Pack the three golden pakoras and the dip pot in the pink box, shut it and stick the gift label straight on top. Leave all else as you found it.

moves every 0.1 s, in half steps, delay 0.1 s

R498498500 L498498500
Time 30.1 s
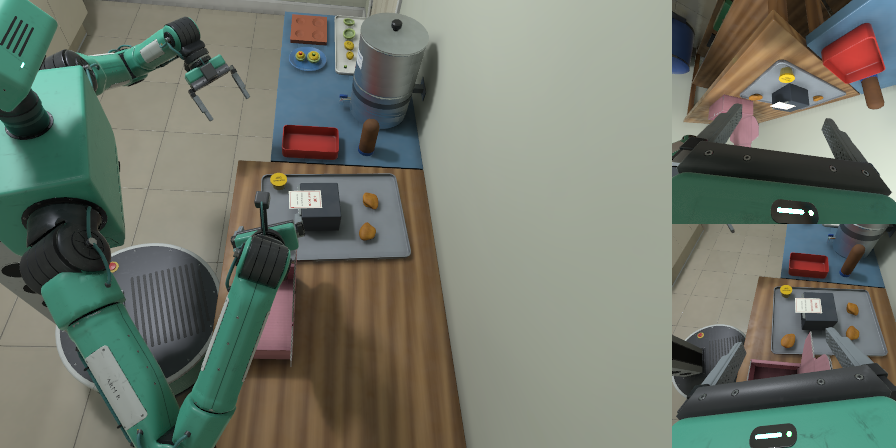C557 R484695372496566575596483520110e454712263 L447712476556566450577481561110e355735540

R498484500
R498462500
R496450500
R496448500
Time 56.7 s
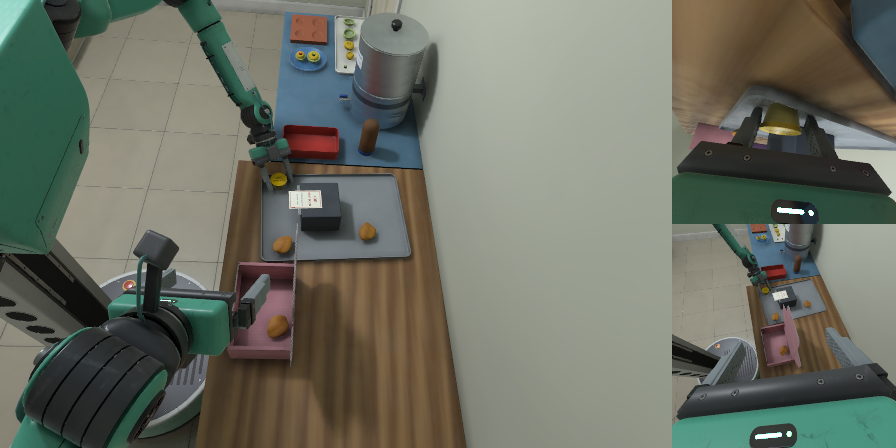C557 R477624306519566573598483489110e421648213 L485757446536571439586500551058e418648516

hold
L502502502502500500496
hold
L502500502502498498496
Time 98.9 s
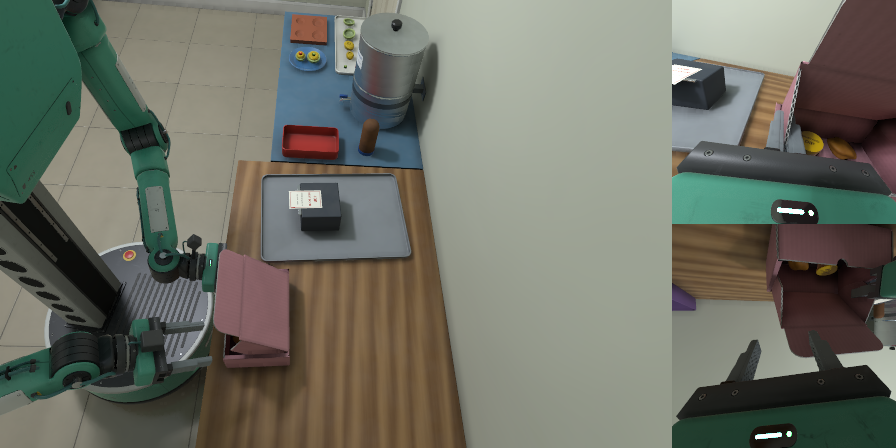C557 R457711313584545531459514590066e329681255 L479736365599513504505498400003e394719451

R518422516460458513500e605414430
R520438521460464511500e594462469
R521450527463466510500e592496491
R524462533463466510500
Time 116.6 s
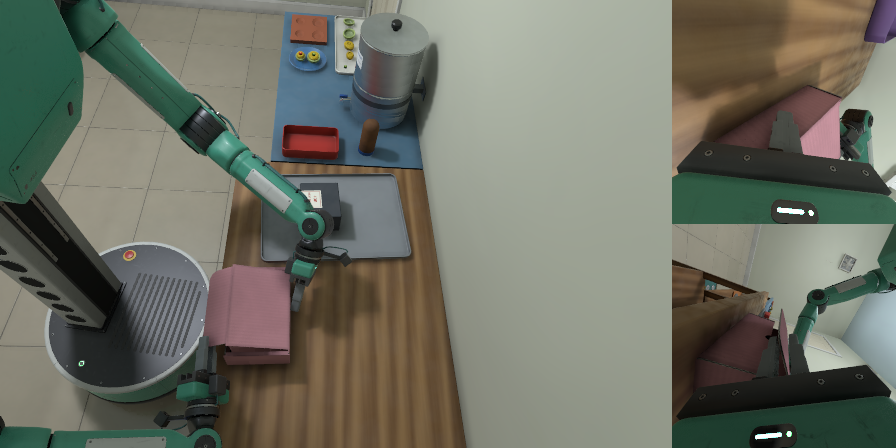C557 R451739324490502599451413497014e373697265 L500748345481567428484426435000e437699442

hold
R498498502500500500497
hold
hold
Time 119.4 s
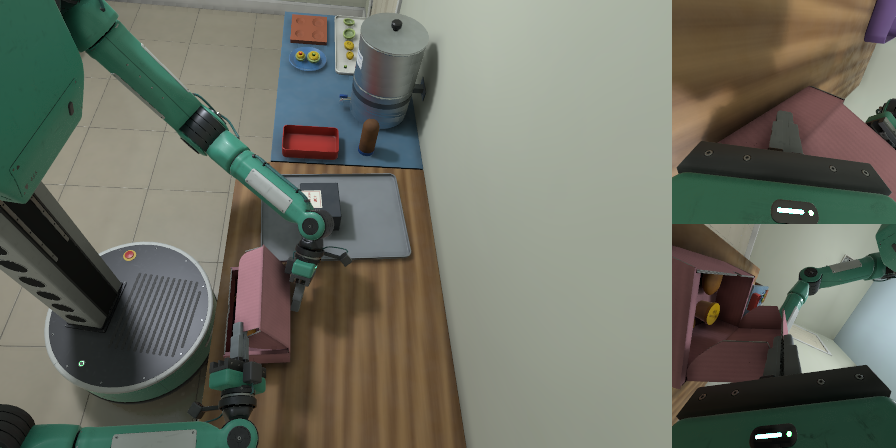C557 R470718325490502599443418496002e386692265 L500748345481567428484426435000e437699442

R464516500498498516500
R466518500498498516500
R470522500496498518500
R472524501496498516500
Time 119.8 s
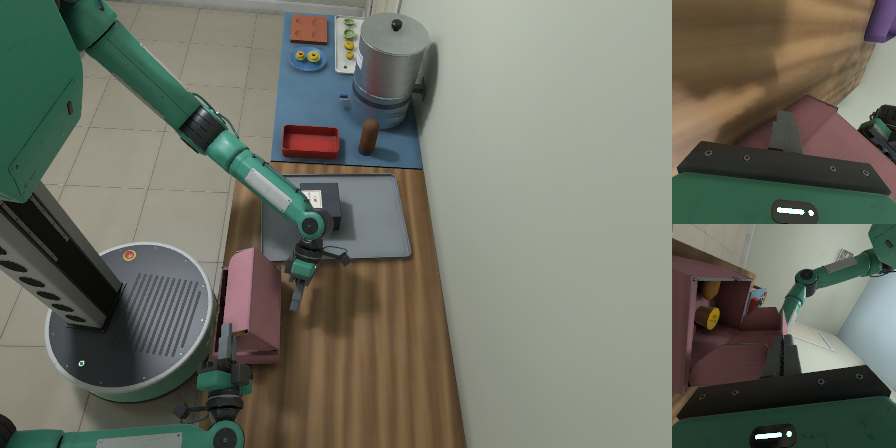C557 R464719325491501600449414496003e381692262 L500748345481567428484426435000e437699442

R478526501496498514500
hold
hold
R488516501496498498500 L509486509
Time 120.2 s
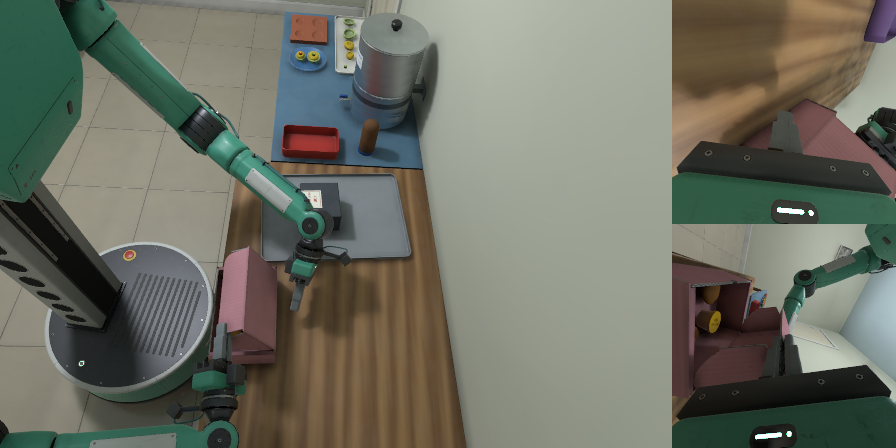C557 R462719325491501600453412496004e379692262 L500748345482567428484426435000e437699441

R492508501497498488500 L517472522
R502500500498498482500 L508460549
R510492501498498480500 L493454574
R520490502498500486500 L485456593
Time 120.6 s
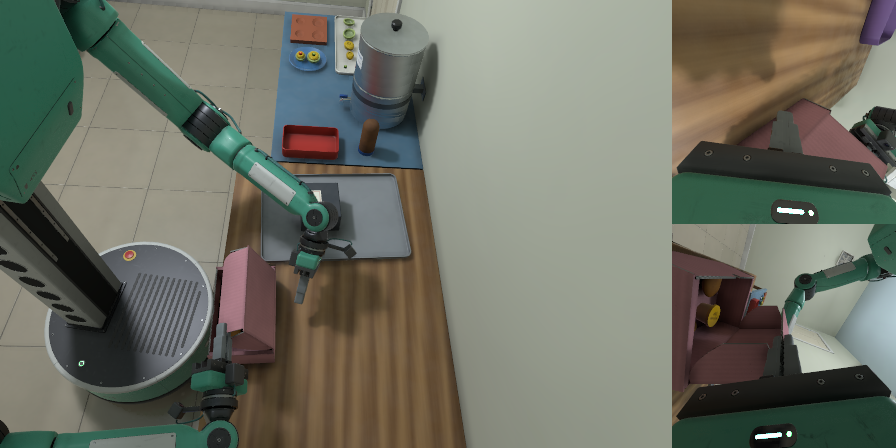C557 R463719325491501600445417496002e379692262 L502743350482567428484426435000e437699446

R528492505 L480458598
R530496506 L457462585
R526496503498500500500 L433464566
R510494503499500508500 L416468542
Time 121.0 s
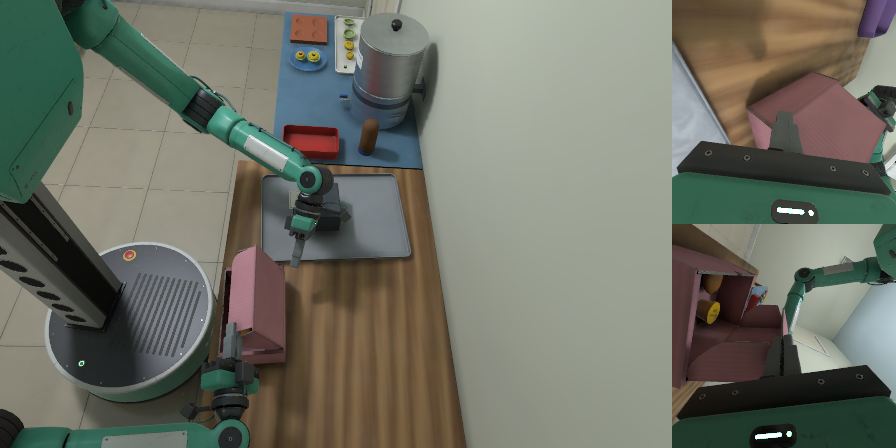C557 R468718325490503599441420496002e384693264 L497734370482567428484426435000e431703465

R498492502500500518500 L413470520
R490488501498500532500e502488486 L429476507
R488482501497500544500e500482480 L453486504
R490480501498500548500e500484482 L475494503
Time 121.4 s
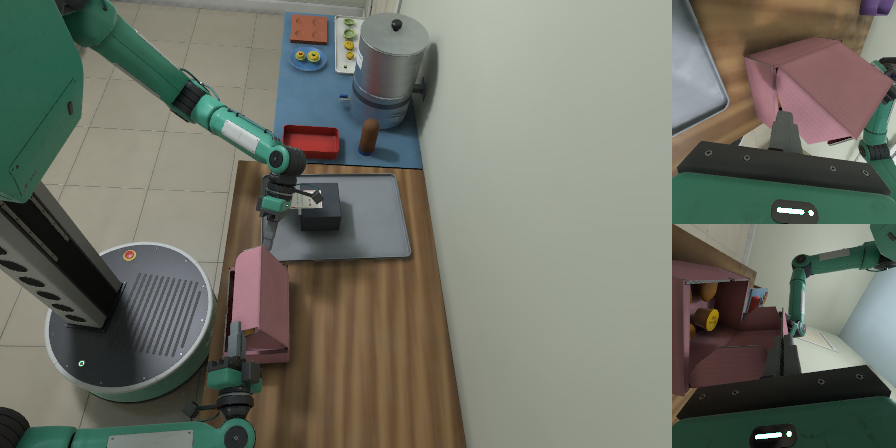C557 R469716325490502599453412497002e385691263 L480728376482567428484426435000e420707477

R492482501498500546500
R494484501498500534500
R494488501497498524520
R496492502498498514500
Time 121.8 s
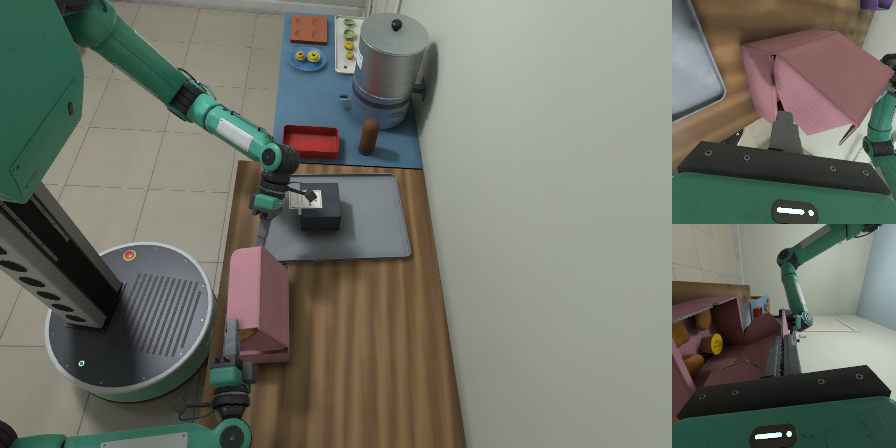C557 R468713325489500599485401499002e384688259 L477728376481567428484426435000e418708478

R498496502500500504500
hold
R498500500
R500500486
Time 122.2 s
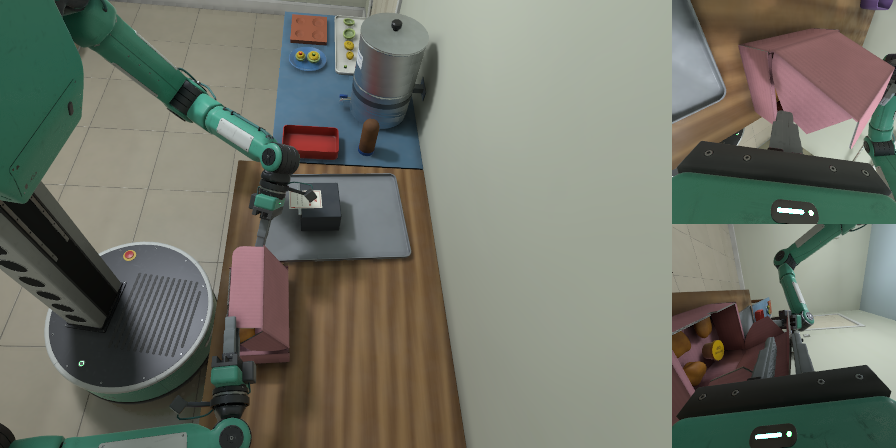C557 R468712325489500599491400499022e385688259 L477728376481567428484426435000e418708478

R501498472
R503498460
R505504458500500500492
R510520465
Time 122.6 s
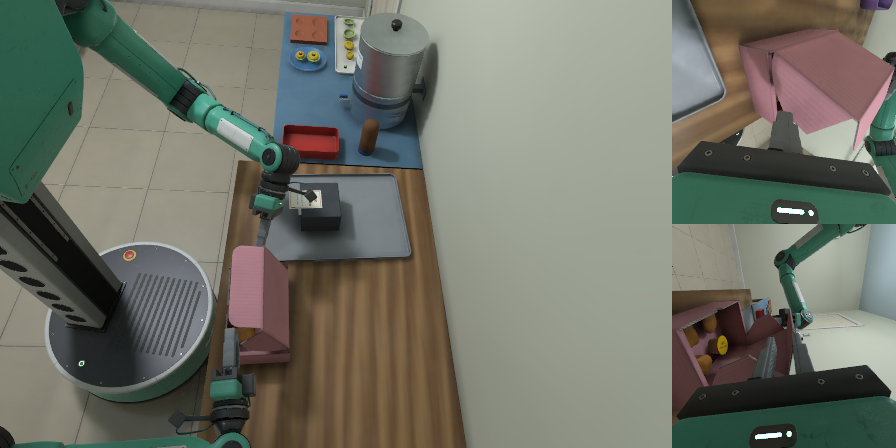C557 R468712318489500599491400499022e385687258 L477728376481567428484426435000e418708478

R517534478500500500494
R521544491
R521550496498500500497
R518544498
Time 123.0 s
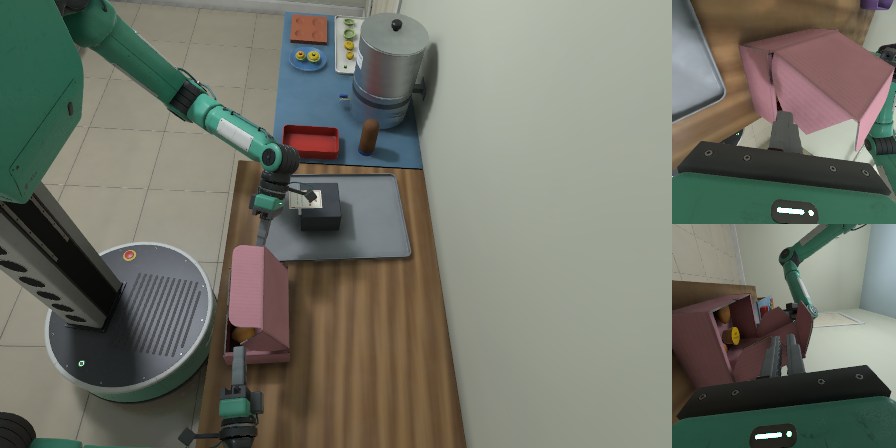C557 R473721313489500599491400499000e390688262 L477728376481567428484426435000e418708478

R512532499
R506516501
hold
hold
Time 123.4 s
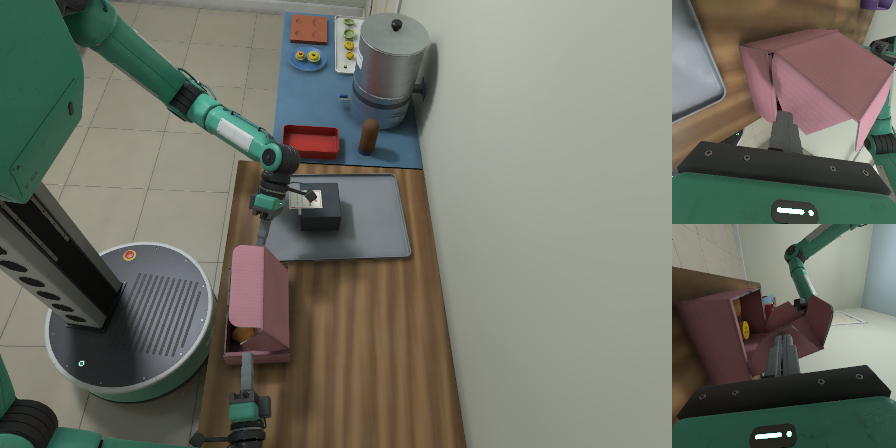C557 R475727312489500599491400499000e396690267 L477728376481567428484426435000e418708478

hold
R504494515e512496503 L500492486
R509490527e513498506 L500488470
R509490529 L500490466
R503494529 L500494470
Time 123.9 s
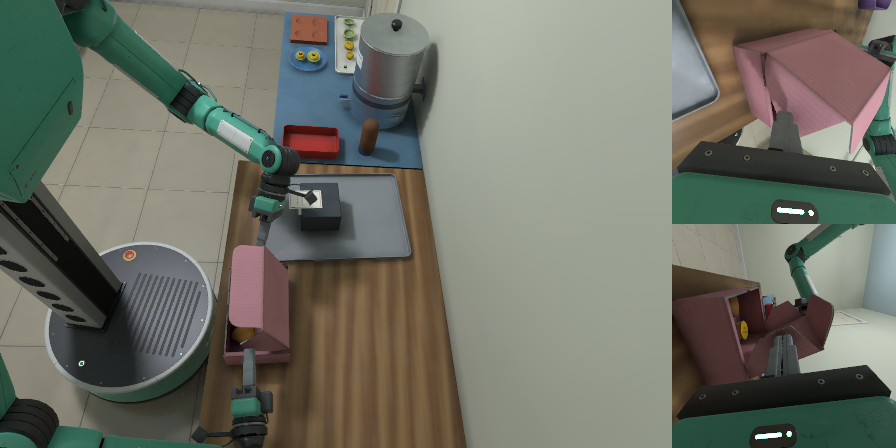C557 R476726315489501599491400500000e397689267 L477727373481567428484426435000e420707475

R499494528 L499496474
R495498526 L499498476
R490506517 L492504485
R485514506 L486512496
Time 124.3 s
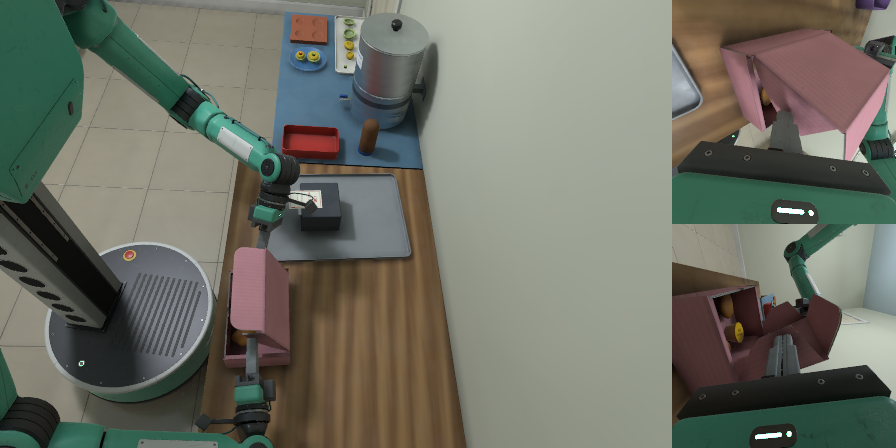C557 R477726320489501599491400500000e396691268 L477726367481567428484426435000e422708470

R484516502 L484516500
R484518502500500500500 L484518500
R488520503 L484520500
R488520503 L486520500
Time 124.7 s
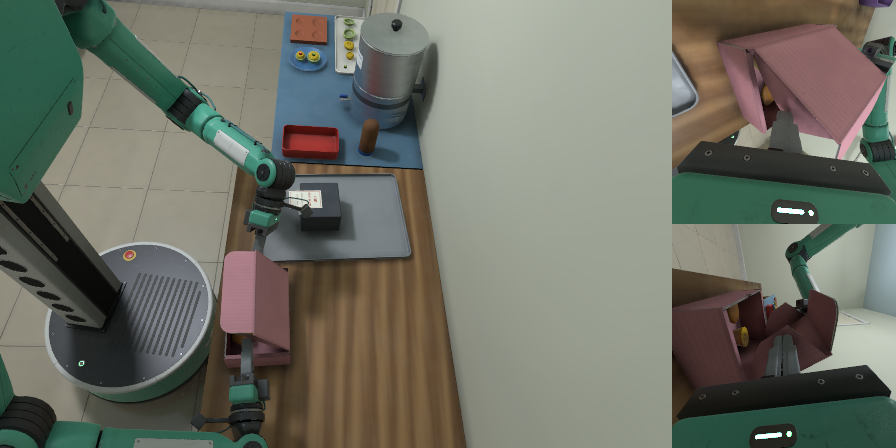C557 R474730321489500599491400500000e394692268 L474730366481567428484426435000e419709471

R488518503 L488520501
R490516503 L490518501
R494510503 L494512501
hold
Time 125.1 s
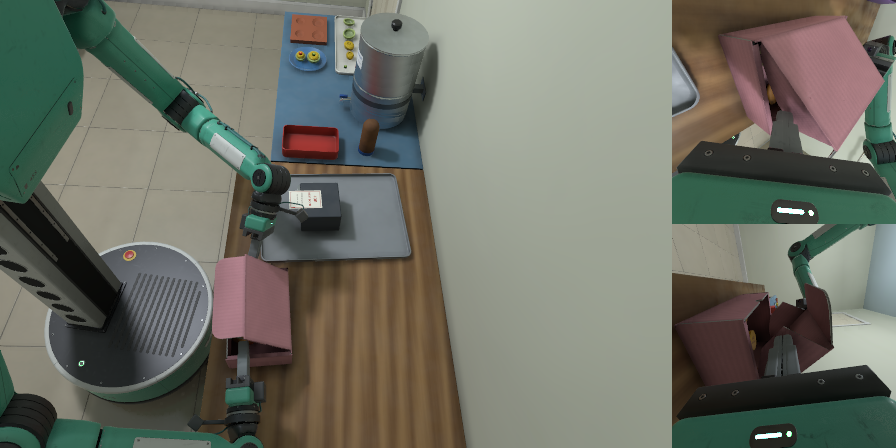C557 R471734320489500599491400499000e394693270 L472734366481567428484426435000e416710471

hold
hold
hold
R500496482 L497494522
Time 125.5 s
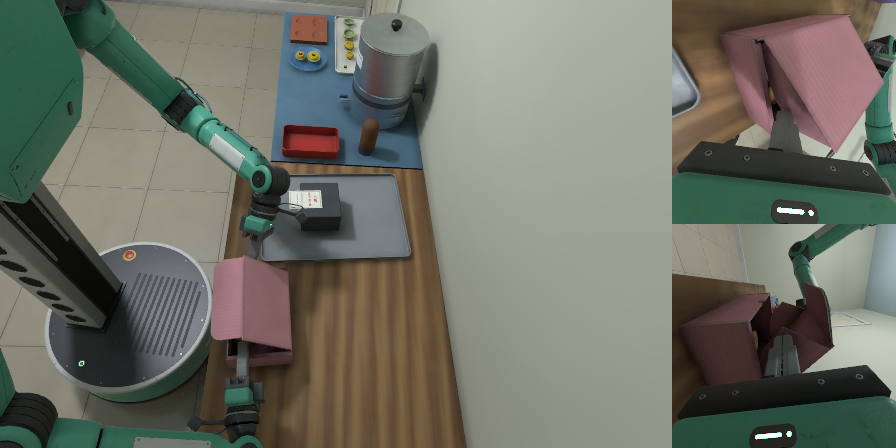C557 R471735320489500599491400499000e394694270 L472735366481567428484426435000e416710471

R505494462498498498500 L503492539
R515486460491492491500 L537494531500498500500
R524476469484482482500 L573498509
R530466484475474473500e560454489 L598502488500496500500
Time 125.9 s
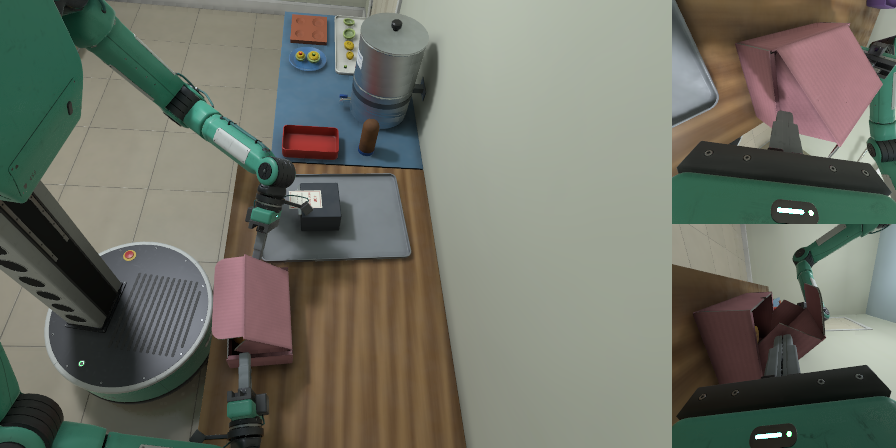C557 R474733313485505599486401503000e397691269 L477734371482567428484426435000e417709474

R529460497470468466500 L606504473
R519458506468466464500 L596514455500496498500
R508458513468466464540 L580528439
R498460518466466464540 L549546427500496498500
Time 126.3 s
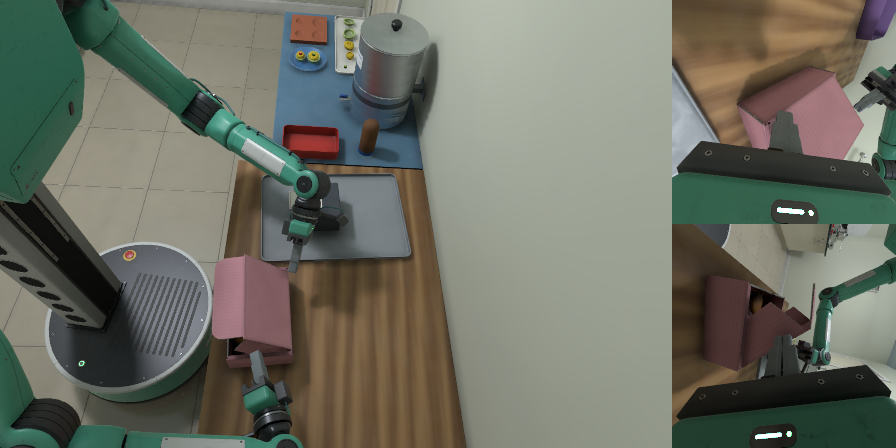C557 R480725312466532589459410517001e408681266 L500737363483567427486426435000e431703461

R491462521466466464540 L521554424
R483466526468466464540 L503548440
R476468529468466464540 L497532459500498498500
R470472533470466466536 L496516481
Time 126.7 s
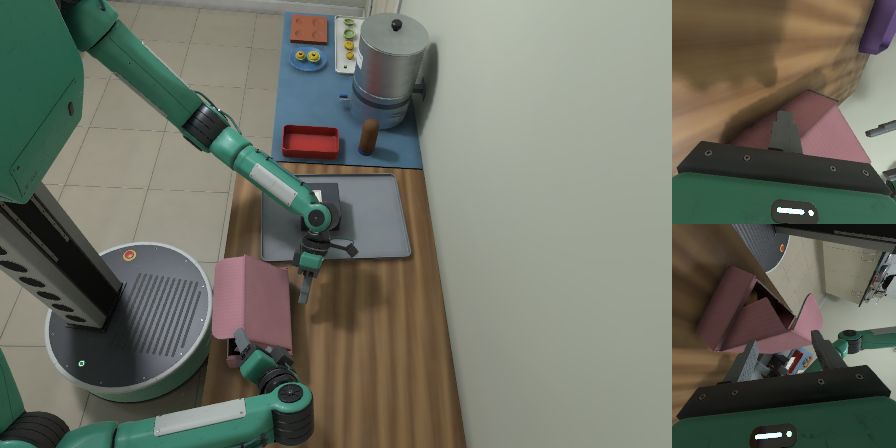C557 R477718317459563566431431523083e409674261 L505747348484567427487426435000e437698444

R466476534470466466500
R463480536468468466500
R461486538468468466500e503478488
R461494542470466466500
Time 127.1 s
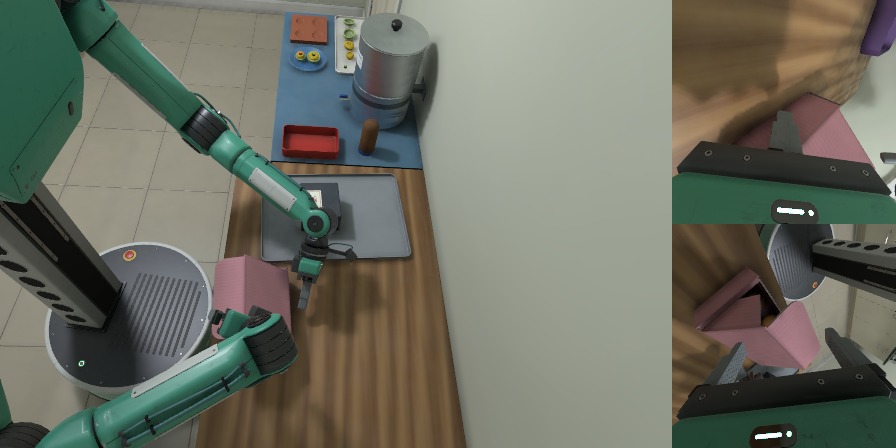C557 R470713324466586538411457516108e409669257 L505749347485567427487426434000e437698441

R464500544470466466500
R473510553470468466500 L498498502
R485518561472470468500
R497520554477476475500
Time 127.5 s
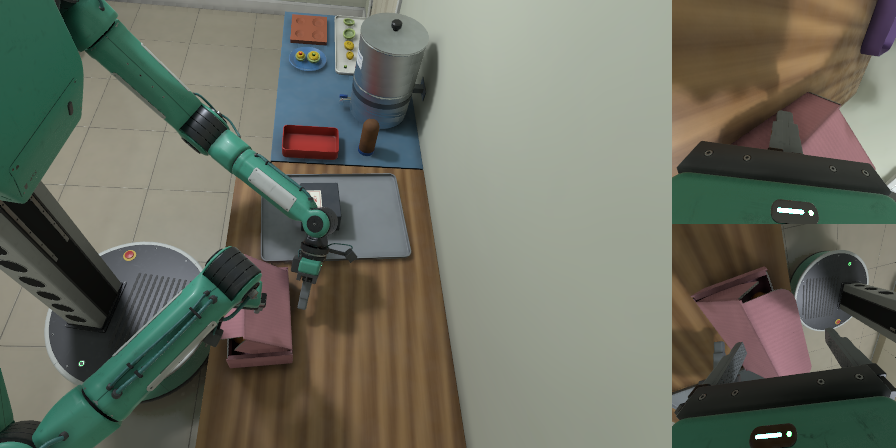C557 R464714334485598510401485498108e411667257 L505749347485567427487426434000e437698441

R503516541486484484500
R501508522493492491500
R499502508
hold
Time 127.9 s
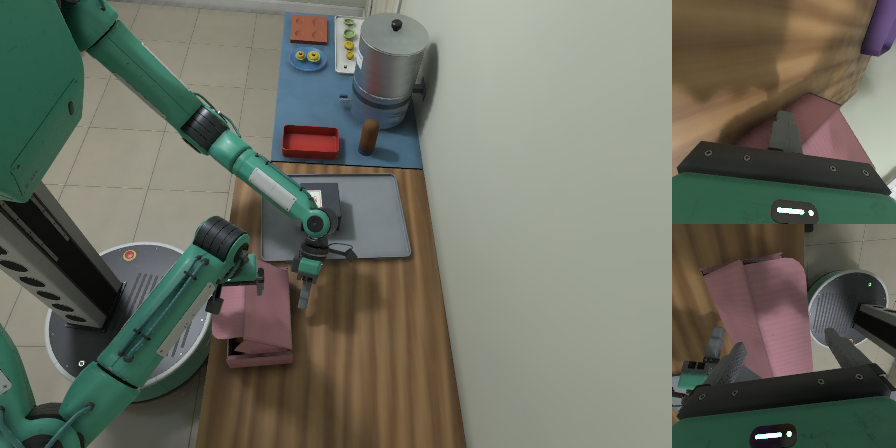C557 R464717341495600499401495489108e417670264 L505749347485567427487426434000e437698441

hold
R502510498500500502500 L490496503
R504522497500500504500 L482496502
R506526497500500504500 L478496501
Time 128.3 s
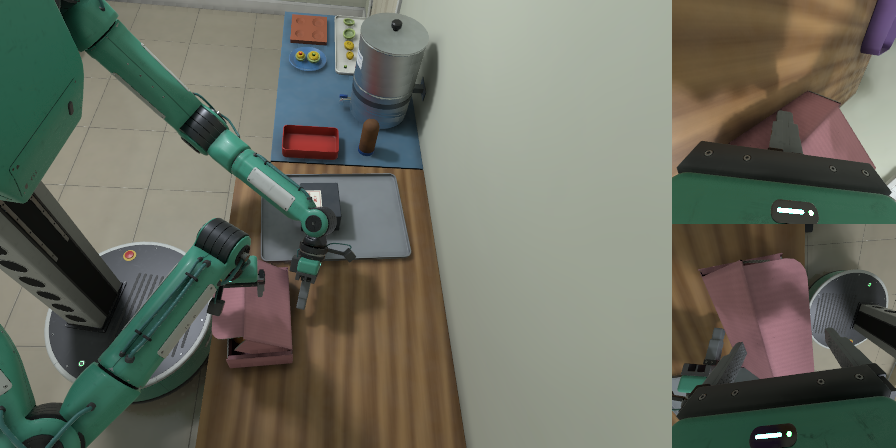C557 R465719341494600499401494489108e417670264 L504748347485567427487426434000e437698442

R508524497500500504500 L480494500
R510518497 L488496501
R512512499
R508512501501500494500
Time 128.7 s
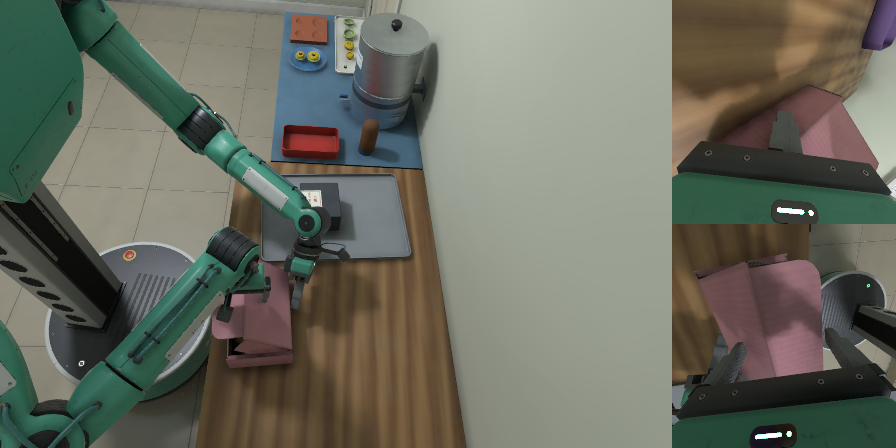C557 R467724340491600499401491489108e417671265 L500748346485567427487426434000e434701444

R506518503502500486500
R508522503500500480500
R512524503501500476500
R514526504503500474500
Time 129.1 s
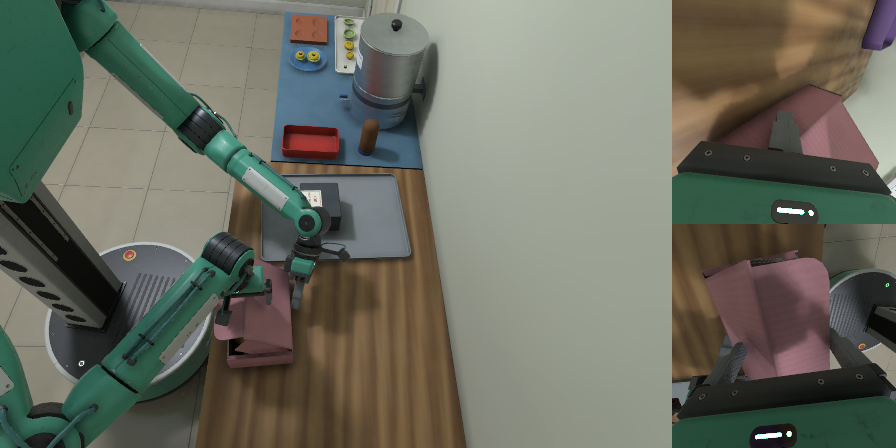C557 R469729340503600500401503488109e415673264 L500748346485567427487426434000e434701443

R518524504503500474489 L498498502
R520522502503500474500
R522520505503500474480
R516520502503500478500
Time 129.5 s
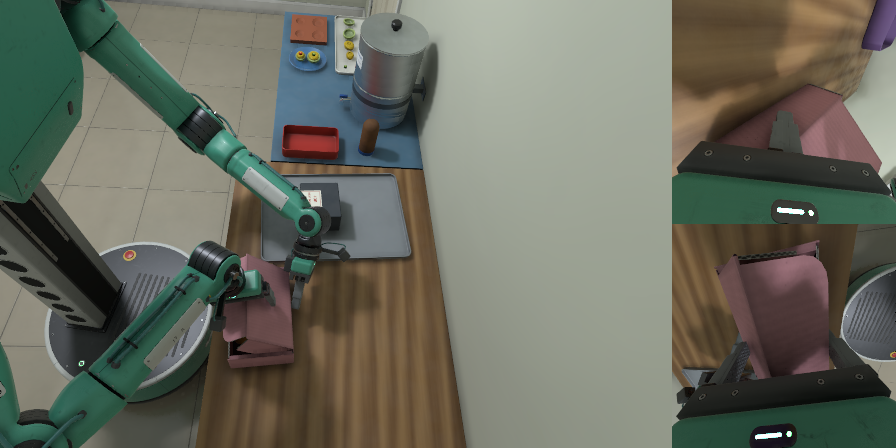C557 R474734341523597503403523489094e410675262 L501748346485567427487426434000e434701443

R508522501502500486500
hold
R502506502
hold
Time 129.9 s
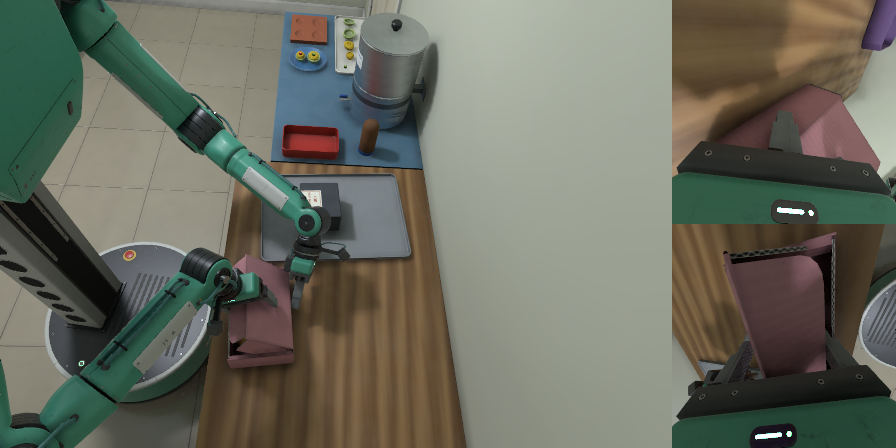C557 R476737341533594504406533489089e407677261 L500748346485567427487426434000e434701443

hold
R494496501500500500490
R490492501500500498490
R486490500500500498490
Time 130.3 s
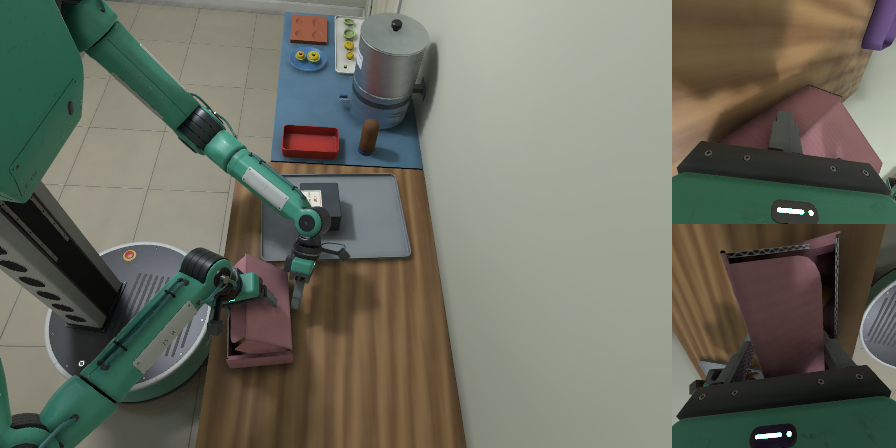C557 R476736341534594504407534489081e406677261 L500748346485567427487426434000e434701443

R488488501500500498490
R488490501498500498490
R488490501498500498490
R488490501500500498490
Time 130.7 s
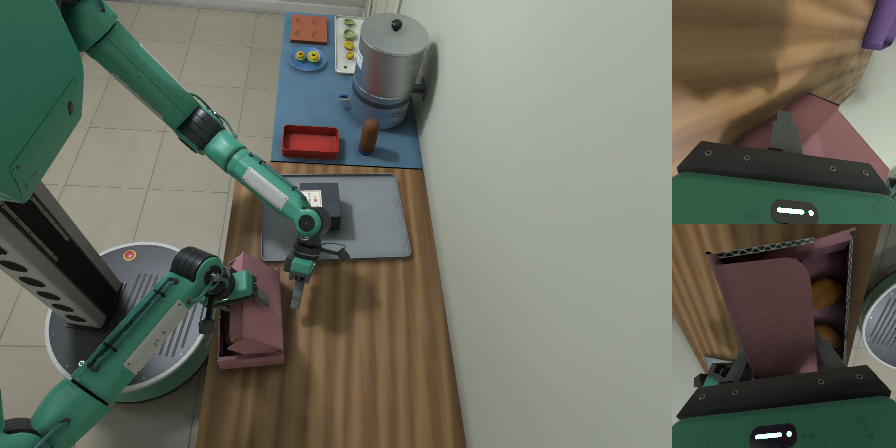C557 R474734341538593504408538489066e405677260 L500748346485567427487426434000e434701444

R488488501500500498490
R488488501500500498490
R490490501500500498490
R492502501500500500490
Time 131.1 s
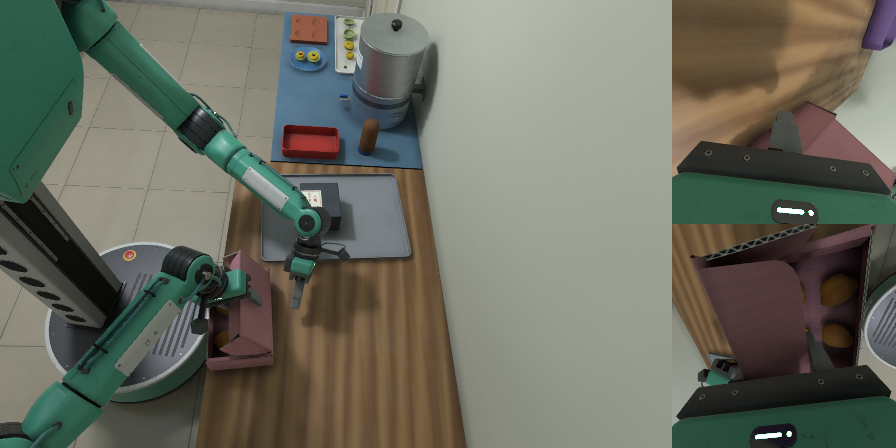C557 R471732340540592505409540489052e403676258 L500748346485567427487426434000e434701444

R494512501500500502495
R494520501499500506500
R494524501499500508503
R492528501499500510500
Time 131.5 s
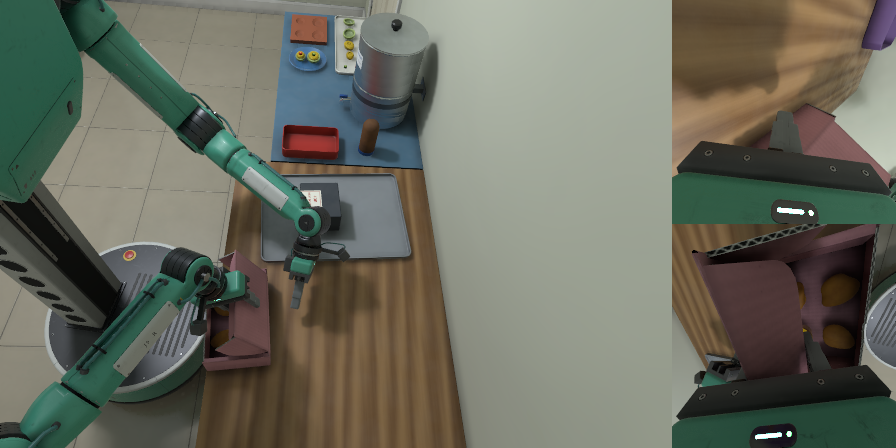C557 R471734340539592505408539489051e402677258 L500748347485567427487426434000e434701443

R496530502499500512503
R494530501498500516500
R496528502498500518506
R492526501497500524500
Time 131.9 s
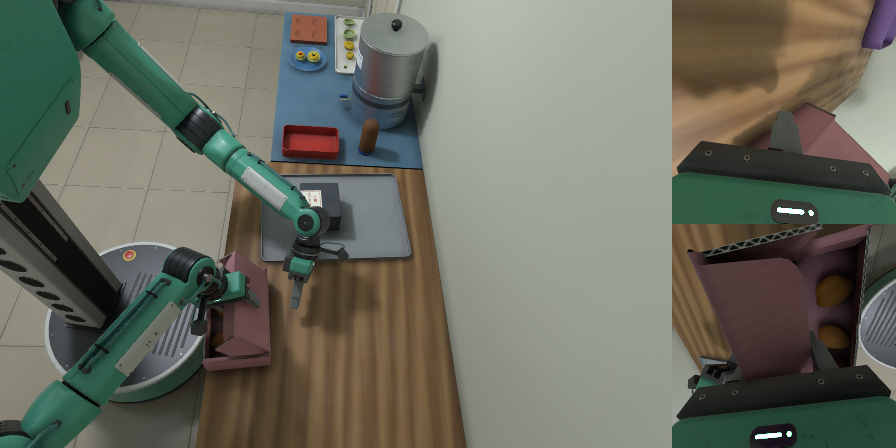C557 R470735340535594504407535489066e403677259 L500748346485567427487426434000e435700443

R484520500496498530504
R476522501496498530500
R474518501497498526507
R466522500497498524500
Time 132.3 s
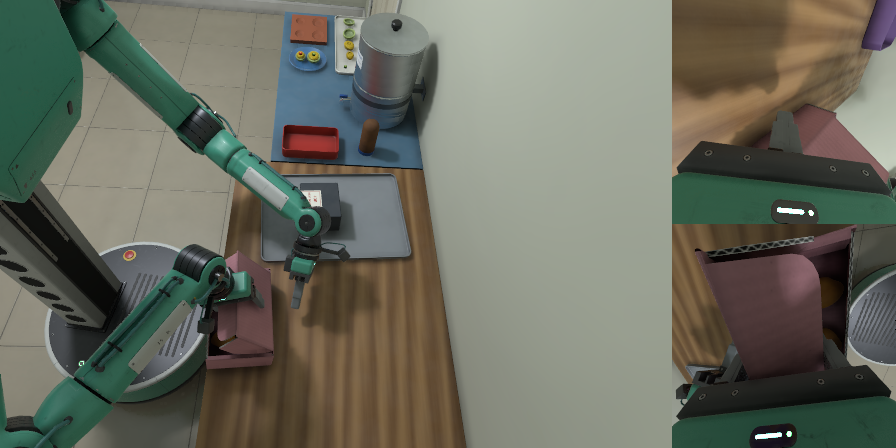C557 R468735340524597503404524489087e406676260 L500748347485567427487426434000e435700443

R468518498
R470530498
R478542499499500512500
R480552500
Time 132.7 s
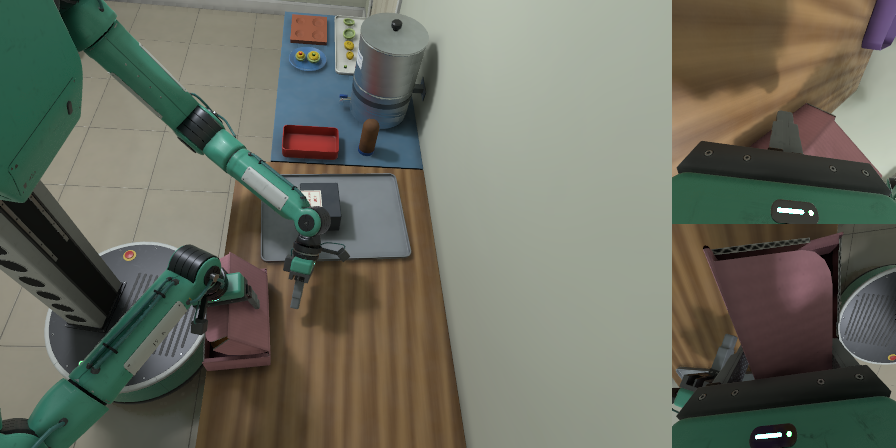C557 R465736340523597502403523489091e405676259 L500748347485567427487426434000e434700443

R480560500498500516500
R482568500498498520492
R484574500
R482570498
